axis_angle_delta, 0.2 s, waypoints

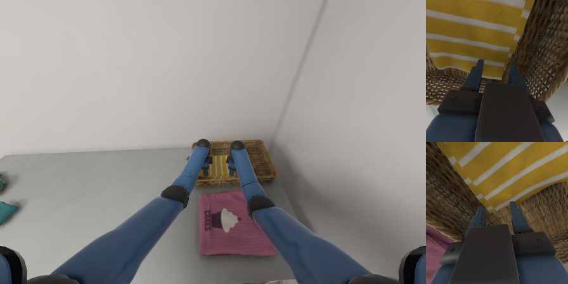R 669 -126 856, 9 1 -100, 94 -34 8, 52. L 674 46 855, 5 -2 -100, -100 -2 -5, 54. Base. Head 0 42. Camera 114 0 1600, 74 0 -67, 0 -100 0

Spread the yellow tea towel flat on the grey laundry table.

right position: 0.0 0.0 0.6; rotation: 0.12 -0.06 -0.99 8.6
left position: 0.3 0.5 0.5; rotation: -0.58 -0.56 0.59 0.9
base: 0.0 0.0 0.0
head: 0.0 0.1
